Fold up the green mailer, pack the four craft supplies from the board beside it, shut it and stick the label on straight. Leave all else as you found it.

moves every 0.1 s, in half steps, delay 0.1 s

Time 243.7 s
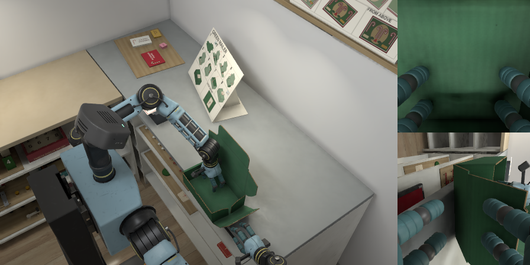C548 R526832427452537579480407531035t518474631i519525631m481525631r481475631e502783333 L504845492507600504449500586064t519540631i519460631m481460631r481540631e444744516

R459464562493500496500 Lt500503500
R461464564491500495500
R459466565491500492500
R462474562488502493500
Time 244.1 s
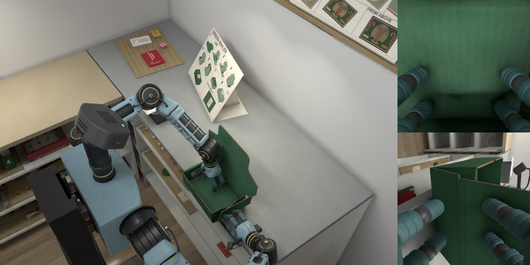C548 R519827437453542577478409536035t518474631i519525631m481525631r481475631e504783334 L504845492507600504449500586064t519540631i519460631m481460631r481540631e444744516

R466484557485502490500 Li500491500
R469492550479500488500
R474498541468500482500
R478500533461500475500i500501500
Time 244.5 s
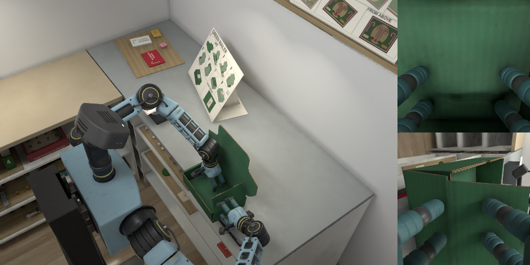C548 R514824446456552573473415544035t518474631i519525631m481525631r481475631e507783339 L504845492507600504449500586064t519540631i519460631m481460631r481540631e444744516

R483504527453500472500
R487508523450500469500 Lt500503501
R490514518449500468500
R493520515449500468500i500501500
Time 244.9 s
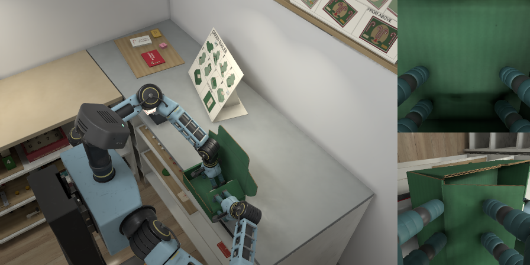C548 R511826450466575556461434564035t518474631i519525631m481525631r481475631e513783347 L504845492507600504448500586064t519540631i519460631m481460631r481540631e444744515

R493524512449502468500
R494526511447502467500
R494528511447500467500
R495524509455500473500
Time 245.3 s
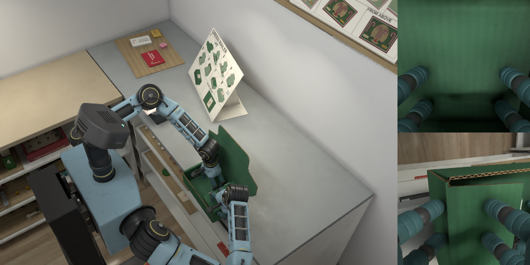C548 R510830452482593531452464580036t518474631i519527631m481526631r481474631e518785361 L504845492507600504448500586064t519540631i519460631m481460631r481540631e444744515

R496516505470500483500i500499500
Li500492500
hold
hold
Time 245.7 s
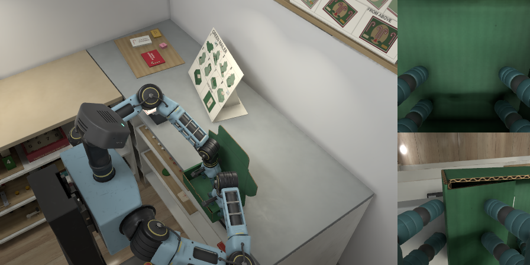C548 R510832452491598516449482584036t518474631i519526631m481526631r481474631e519785368 L504845492507600504448500586064t519540631i519460631m481460631r481540631e444744515

R498518499496500499500i500499500 Lt499503500
R498532499494500498500i500499501m500499501
R498542499494500498500i500498501
R500542500 Lt500503500
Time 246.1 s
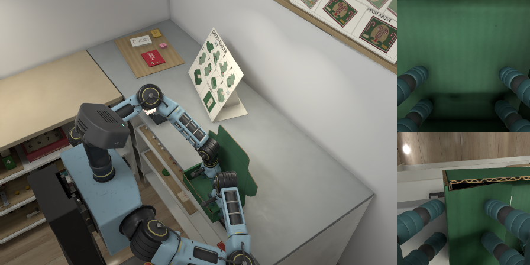C548 R510835452492599514449484585036t518474631i519526631m481526631r481474631e519786369 L504845492507600504448500586065t518540631i519459631m481460631r481540631e444744515

R501532498 Li500493500
Rm500499500
Li500494500
hold
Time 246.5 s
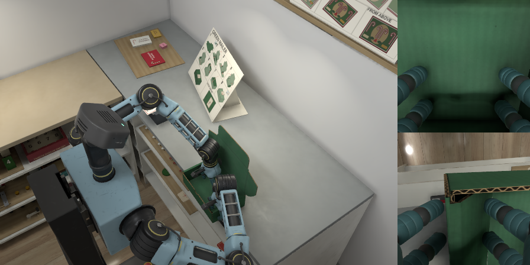C548 R511839452493599513449485585036t518474631i519526632m481526632r481474631e518788369 L504845492507600504448500586065t518540631i519459631m481460631r481540631e444744515

Ri500498499m500498499
hold
R498502499498500499500t500504500r500505500 Li500494501
R500504497497500497500
R500506497t500504500i500499500m500499500 Li500495501
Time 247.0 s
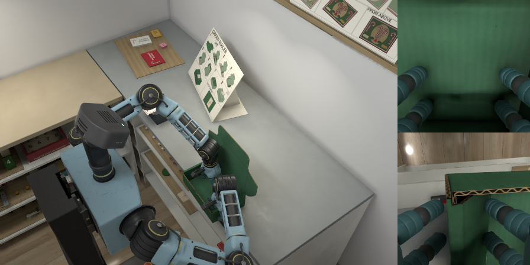C548 R510839452493599513449486585034t518476631i519526631m481526631r481476631e518788369 L504845492507600504448500586065t518540631i519459631m481460631r481540631e444744515

R503506497496500499500t500504500r500505500
R503506497496500499500t500504500r500505500 Lt501504501
R503506497494500498500t500504500
R501508498495500496500t500504500r500499500
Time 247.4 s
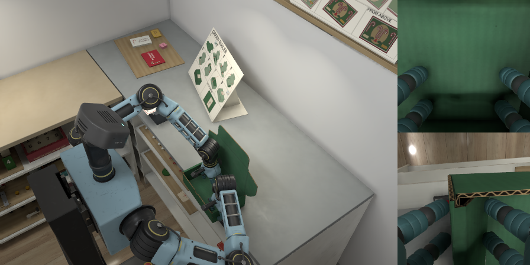C548 R511840451494599510449488585029t518481631i519526631m481526631r481481631e518788369 L504845492507600504448500586065t518540631i519459631m481460631r481540631e444744515

R501508498495500496500t500508497i500484495m500484495r500513495 L496516502i500495501
R501508498495500496500t500516493i500470488m500470488r500527487
R501506496494500498500t500523488i500460479m500460479r500536478
R500506497i500467482m500467482r500533480
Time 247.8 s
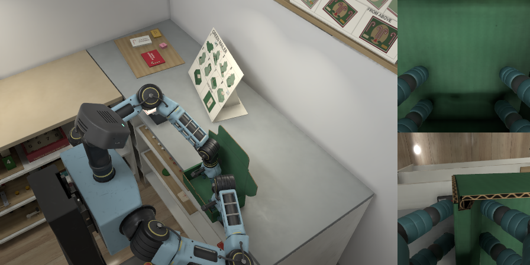C548 R511841450496600508449491585018t518485629i519519630m481519630r481486630e518788370 L504845492507600504449500586065t519540631i519460631m481460631r481540631e444744515

R501506496494500498500t500520490i500469483m500469483 Lt500503500
R500504500t500518491i500478488m500478488r500530481
Lt500501500i500495500
Rm500477488
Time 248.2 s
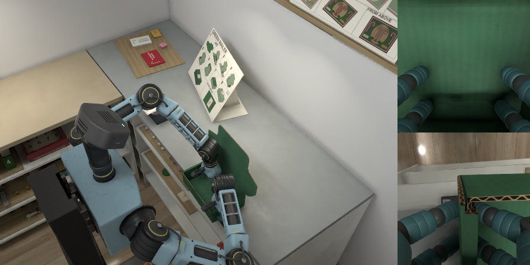C548 R512842450497600505449494586003t518491627i519510627m481510627r481491628e518788371 L504845492507600504449500586065t519541631i519460631m481460631r481540631e444744516

hold
hold
Lt500501501
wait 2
L500484497500500497500
L504454493495500496500t500500501
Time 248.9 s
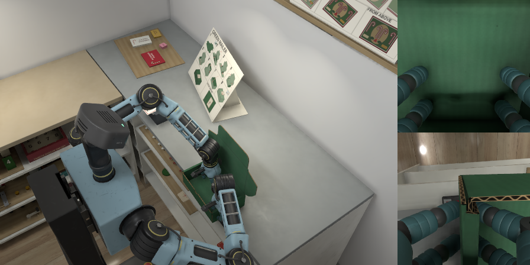C548 R512842449497600505449494586003t518491627i519511627m481511627r481492628e518788371 L504845492507600504448500586065t519541631i519459631m481460631r481540631e444744515

L514436483485500490500i500498500
L523434469471502484500t500499499i500502500
L532446454457504477500t500499499i500504500
L545452442443504471500
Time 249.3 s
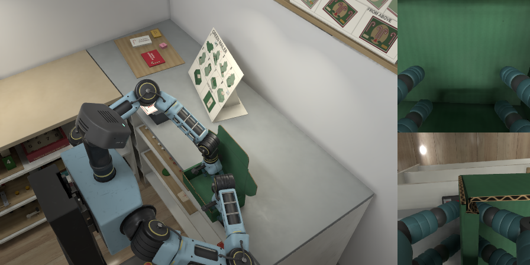C548 R512842450497600505449494586003t518491627i519511627m481511627r481492628e518788371 L507835488512599494449511585068t519541632i519457631m481460631r481540631e440741520

L552458434436504468500
L556464429434504467500
L554480425443504469500
Rr500530480 L548496428453502475500
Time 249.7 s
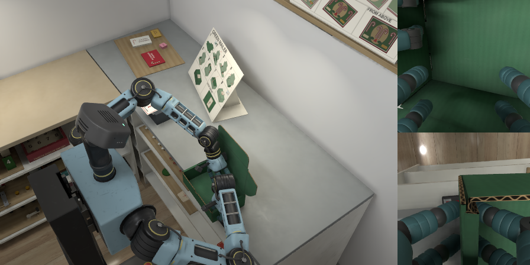C548 R512842450497600505449494586003t518491627i519511627m481511627r481492628e518788371 L516828476528588461456548576065t519540631i519460631m481461631r481540631e436752526

L532504449470500483500
L517504473
hold
hold
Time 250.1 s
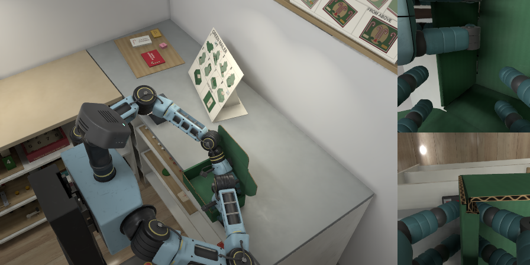C548 R512842450497600505449494586003t518491627i519511627m481511627r481492628e518788371 L521828468535577447462563567064t519540631i519460631m481461631r481540631e436758526

hold
L497516497
L497530497
L497536497
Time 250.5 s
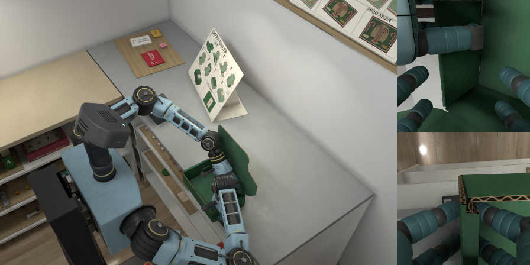C548 R512842450497600505449494586003t518491627i519511627m481511627r481492628e518788371 L522829467535577447462564567064t519540631i519460631m481461631r481540631e437760526

L498532499
L498526499
L498524499
Ri500477488r500530478 L497520500
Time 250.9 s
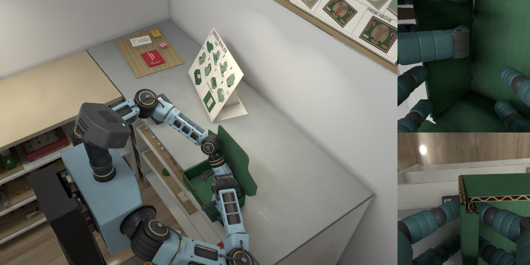C548 R512842450497600505449494586003t518491627i519511627m481511627r481492628e518788371 L522834467536577446462564567066t519540631i519458631m481459631r481540631e437763525

Li500504500
Li500506500
Li500508500m500505500
Li500509501m500506500
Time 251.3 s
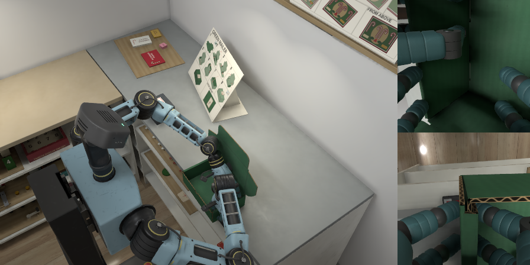C548 R512842450497600505449495586003t518492627i519511628m481511628r481492628e518788371 L521835468536576446463565566070t519540631i519455630m481456631r481540631e437764525

L498510496i500510501
Rt500511495i500484493m500483492r500523485 Li500511501m500507500
Rt500507498i500490497m500490497r500518491 Li500512501m500507501
Rt500504499i500495499m500494499r500514493 Li500512501m500508501
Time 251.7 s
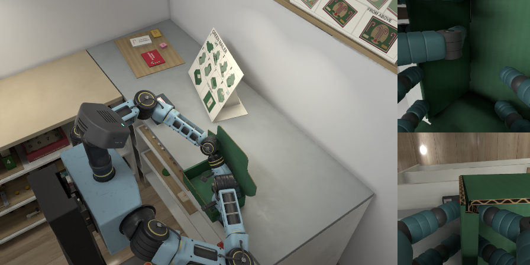C548 R512842450497600505449495586004t518491627i519511628m481511628r481492628e518788371 L521835468537575446463565566069t519540631i519455630m481457630r481540631e437764525

Rt500502500i500497500m500497500r500511495 Li500513501
Rt500501500i500499500m500499500r500509496 Li500513501m500508501
Rt501500500i500500501m500499500r500506497 Li500513501
Rt500499500i500501500m500501500r500505498 Li500514500
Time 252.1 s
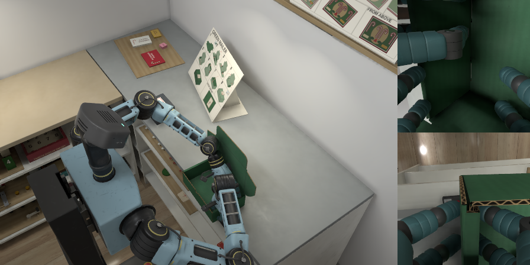C548 R512842449497600505449495586006t518491628i519513629m481513629r481492628e518788371 L521835467537575445463566566067t519540631i519457631m481459631r481540631e437764525

Ri500501500r500503498 Li500514500m500508500
Rt500499501i500501500m500501500r500503499 Li500514500
Ri500501500r500502499 Li500514500
Rt500499501i500499500m500499500r500501501 Li500515500
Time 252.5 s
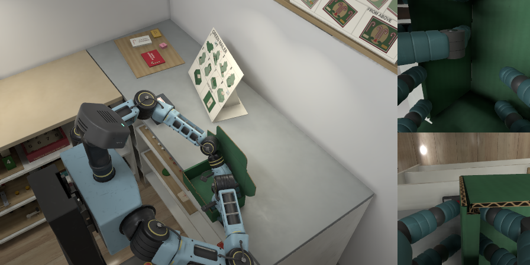C548 R512842449497600505449495586009t518489629i519514629m481515629r481491628e518788371 L521835467537575445463566566066t519540631i519458631m481460631r481540631e437764525

Rr500500501
Rt500501500i500497499m500498499r500503500 Li500515500
hold
Rt500504499i500495498m500495498r500507498 L497502500i500516500
Rt500506498i500492497m500491497r500511496 L492478506
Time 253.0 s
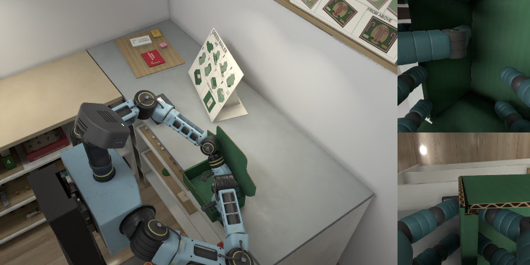C548 R512842450497600505449494586008t518489630i519513629m481513629r481490629e518788371 L521835467537575445463566566066t519540631i519459631m481460631r481540631e437764525

Rt500506498i500491497 L482452516508500506500
R497498500t500506498m500491497r500511496 L462430531515500510500i500511499m500502500
Ri500491497 L439420543523500513500i500496500m500496500
L421422552529500518500i500489500m500494500
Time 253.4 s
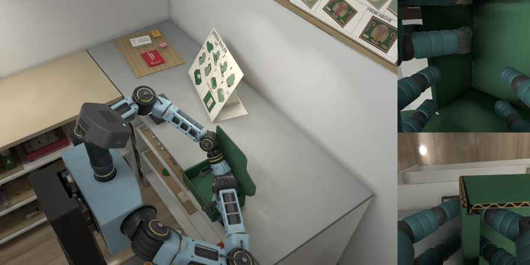C548 R512842450497600505449494586006t518491629i519512629m481513629r481491629e518788371 L518827471534579449460561569051t519540631i519473631m481466631r481540631e433753529

L412428557533500522500i500488500
Rm500490496 L408434562537502525500
Ri500490496 L408444564537506525500i500495500
L410460566537510525500
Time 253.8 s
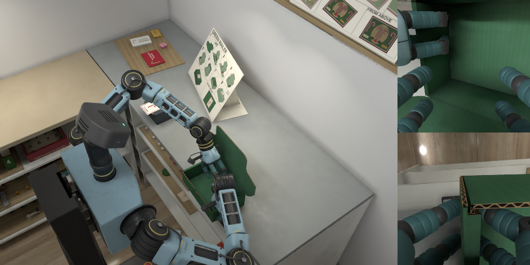C548 R512842450497600505449494586005t518491629i519512629m481513629r481492629e518788371 L504816481524591465454542578062t519540631i519462631m481461631r481540631e424737531

L414480567538516523500
L419496568538520523500
L421504567536522522500
L421506567536522522500
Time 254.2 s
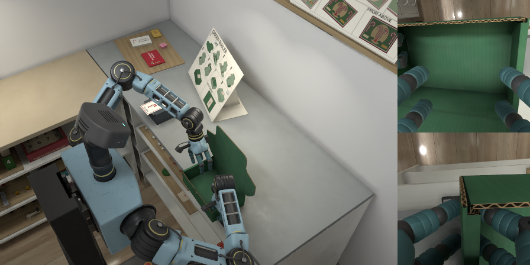C548 R512842450497600505449494586005t518491629i519512629m481513629r481492630e518788371 L489813492511598484458519589064t519540631i519460631m481460631r481540631e418731532

L432506558532520518500
L454504537523514513500
hold
hold
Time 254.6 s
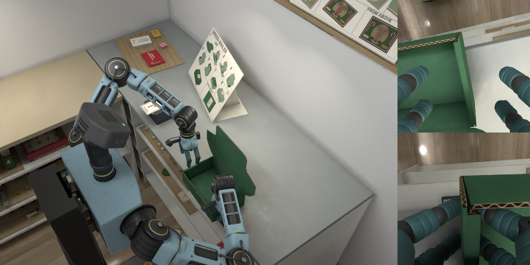C548 R512842450497600505449494586005t518491629i519512629m481513629r481492630e518788371 L479814502501600499466501594064t519540631i519460631m481460631r481540631e415728532

hold
hold
hold
hold
R500498497
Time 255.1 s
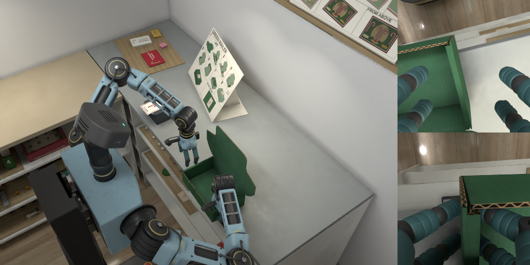C548 R512842450497600505449494586005t518491629i519512629m481513629r481492630e518788371 L479814502500600500467500594064t519540631i519460631m481460631r481540631e415728532

hold
R498498496
hold
hold
hold
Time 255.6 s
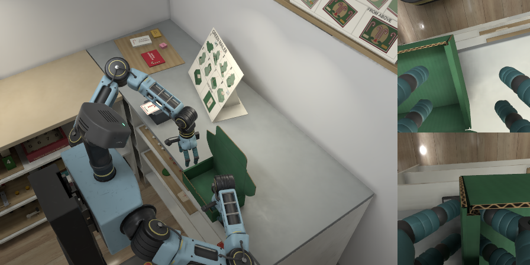C548 R512842449497600505449494586005t518491629i519512629m481513629r481492630e518788370 L479814502500600500467500594064t519540631i519460631m481460631r481540631e415728532

hold
E512501
E538502
E569503
E589504
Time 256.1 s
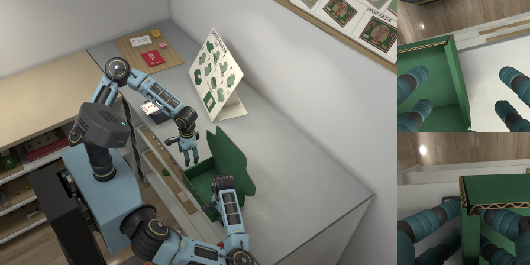C548 R512842449497600505449494586005t518491629i519512629m481513629r481492630e518788370 L479814502500600500467500594064t519540631i519460631m481460631r481540631e415728532

E588504
E564503
hold
hold
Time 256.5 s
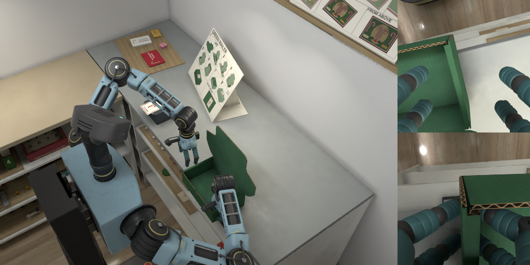C548 R512842449497600505449494586005t518491629i519512629m481513629r481492630e518788370 L479814502500600500467500594064t519540631i519460631m481460631r481540631e415728532

hold
hold
hold
hold
R511498486
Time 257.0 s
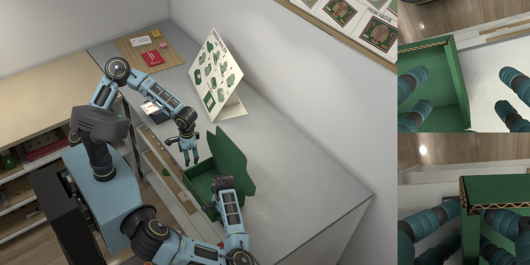C548 R512842449497600505449494586005t518491629i519512629m481513629r481492630e518788370 L479814502500600500467500594064t519540631i519460631m481460631r481540631e415728532

R522498472
R532500460
R535500457
R536500459
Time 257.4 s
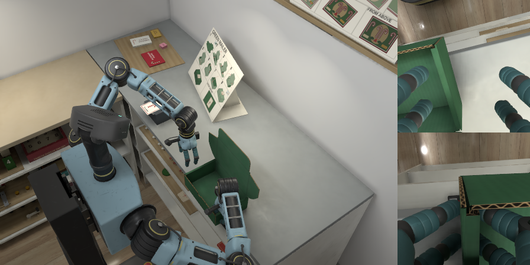C548 R516842444497600505448494585005t518491629i519512629m481513629r481492629e518786365 L479814502500600500467500594064t519540631i519460631m481460631r481540631e415728532

R536498459
R534498459
R532500460
R522500472
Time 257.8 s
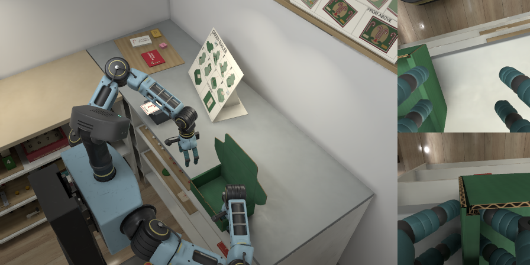C548 R522842437497600505448494585005t518491629i519512629m481513629r481492630e517784358 L479814502500600500467500594064t519540631i519460631m481460631r481540631e415728532

hold
R502498495
hold
hold
B500502499
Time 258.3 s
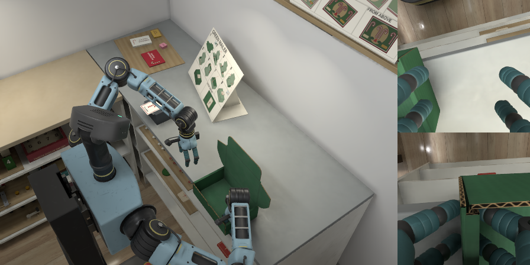C548 R524842436497600505448494586005t518491630i519512629m481513629r481492630e517783357 L479814502500600500467500594064t519540631i519460631m481460631r481540631e415728532

B501507498
Rt500504498i500491496r500511495 B502515496
B503524493
B504533490
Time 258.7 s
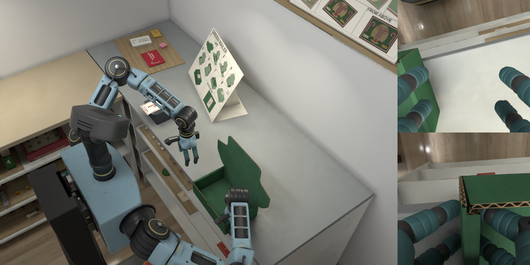C548 R523842437497600505449494586005t518491629i519512629m481513629r481492630e514783361 L478813504499600501468499595064t519540631i519460631m481460631r481540631e414728537

B506541488
B507548486
B508554484
B508559482
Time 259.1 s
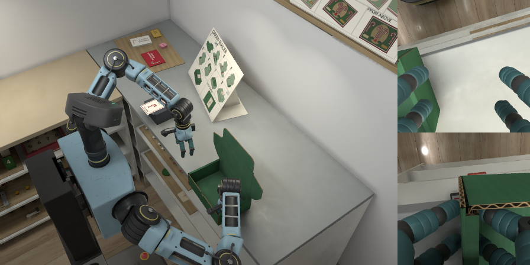C548 R515842450497600505452494588005t518491629i519512629m481513629r481492630e504783374 L473814518500600500471500596064t519540631i519460631m481460631r481540631e411728553

B509564480
B510569479
B511572479
B511574478
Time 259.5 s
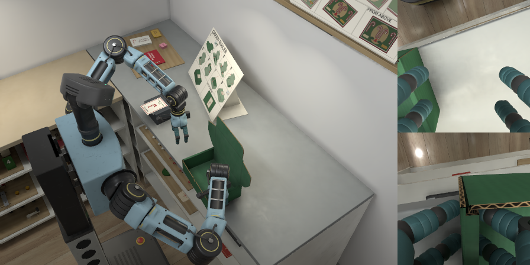C548 R505842468498600505457494590005t518491629i519512629m481513629r481492630e489783393 L467814538500600500477499597064t519540631i519460631m481460631r481540631e407728578

B511575478
B511575477
B510574478
B510572478
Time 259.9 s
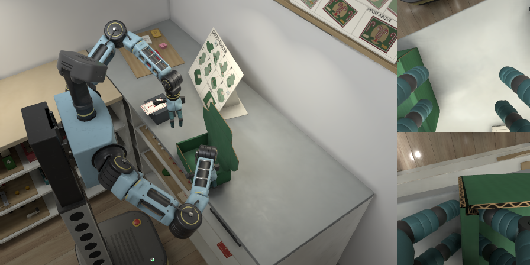C548 R495842490498600505463494593005t518491629i519512629m481513629r481492630e474783416 L462814562500600500483500599064t519540631i519460631m481460631r481540631e404728606

B510569479
B510565480
B509561482
B508555484
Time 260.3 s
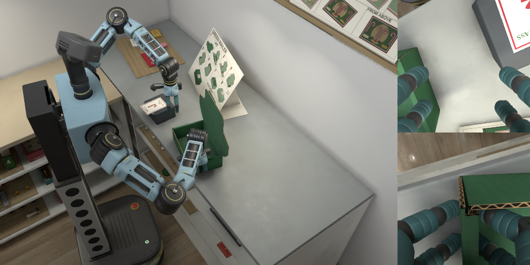C548 R487842510498600505469495595005t518491629i519512629m481513629r481492630e462783437 L458814585500600500489500599064t519540631i519460631m481460631r481540631e403728630

B506549486
L497498497 B505541488
R499500496 B504534490
B504526492
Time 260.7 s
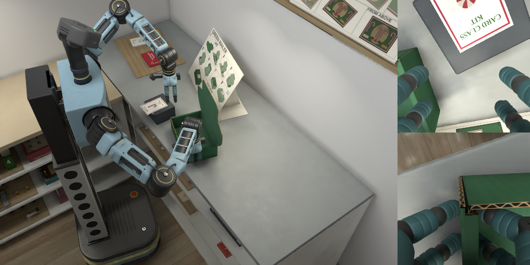C548 R482842524499600505472495596005t518491629i519512629m481513629r481492630e455783451 L456814600500600500492500600064t519540631i519460631m481460631r481540631e402728646

B503518494
B501509497
hold
hold
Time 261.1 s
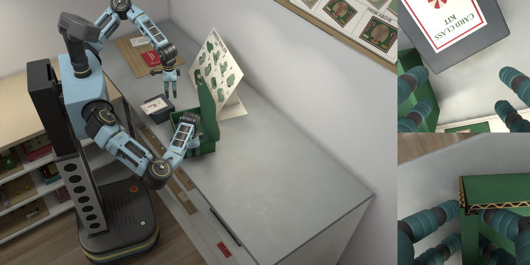C548 R481842529499600505474495596005t518491629i519512629m481513629r481492630e453783455 L456814605500600500494500600064t519540631i519460631m481460631r481540631e402728651

hold
hold
Ri500492497r500511494
hold
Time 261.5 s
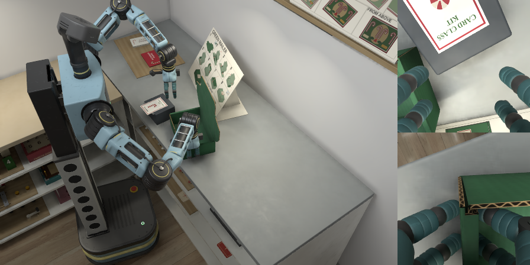C548 R481842528499600506474494596006t518490629i519512629m481513629r481492630e453783455 L455814605500600500494500600064t519540631i519460631m481460631r481540631e402728651

hold
Rt500504499i500493497r500510495 L479484548500518500500t500502500i500498500m500497500r500503500
Rt500502499i500497499m500496498r500505498 L458470598500534500500t500514500i500486500m500485500r500515500e415532573
R497496500t500499500i500501500m500501500r500499500 L442460639500548500500t500526500i500474500m500474500r500526500e376554596
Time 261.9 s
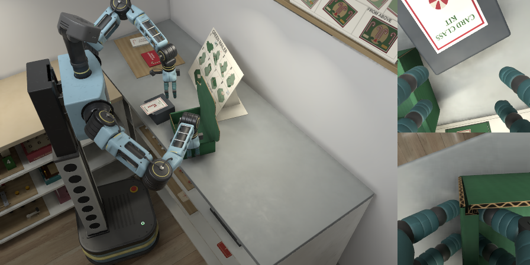C548 R481842528498600506474494596006t518490630i519512629m481513629r481492629e453783455 L454812608500600500498500600066t519541631i519459631m481459631r481541631e397729655

Rt500497500i500503500m500503500r500497500 L434458652500550500500i500477500m500477500e366566586
Rt500495500i500504500m500504500r500495500 L434458655500552500500i500484499
R499490498t500485501i500514501m500514501r500483501 L435458650501552502500m500494499
R499454498t500474501i500526501m500526501r500471501 L438458651503552500500
